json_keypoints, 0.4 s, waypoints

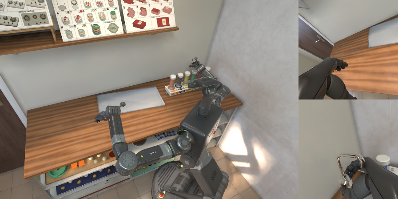R 440 -779 1060, 79 -18 -58, -15 -98 10, 31, tips 15 23 124, 24 69 126, 6 68 125, -10 43 56, -22 42 51. L 512 340 1108, 0 0 -100, -100 0 0, 96, tips 15 12 123, 21 -106 124, 4 -106 125, -13 -107 122, -28 -104 102. Base. Camera -161 825 2064, 42 -61 -68, -80 -60 4
{"right": {"points": [345.1, -757.1, 1130.0, 444.3, -753.9, 1057.9, 436.6, -803.8, 1063.0], "thumb": [15.1, 22.8, 124.0], "index": [23.5, 69.3, 125.6], "middle": [6.2, 67.7, 124.9], "ring": [-10.0, 43.4, 55.7], "little": [-22.0, 42.0, 51.1]}, "left": {"points": [512.3, 340.6, 1228.3, 453.9, 340.3, 1108.5, 569.9, 340.3, 1108.1], "thumb": [15.1, 12.0, 123.1], "index": [21.1, -105.7, 124.2], "middle": [4.0, -106.2, 125.3], "ring": [-12.5, -106.9, 121.5], "little": [-28.1, -104.4, 102.2]}, "base": [0.0, 0.0, 0.000]}

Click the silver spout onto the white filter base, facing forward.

{"right": {"points": [341.7, -761.6, 1128.4, 440.0, -765.2, 1057.4, 434.6, -800.4, 1060.7], "thumb": [17.9, 48.4, 116.7], "index": [21.8, 55.4, 121.7], "middle": [5.4, 56.7, 120.9], "ring": [-10.3, 42.8, 55.9], "little": [-21.6, 42.1, 51.2]}, "left": {"points": [508.5, 335.8, 1231.2, 450.4, 336.3, 1111.3, 566.4, 336.3, 1111.2]}, "base": [-46.7, -79.1, -0.141]}
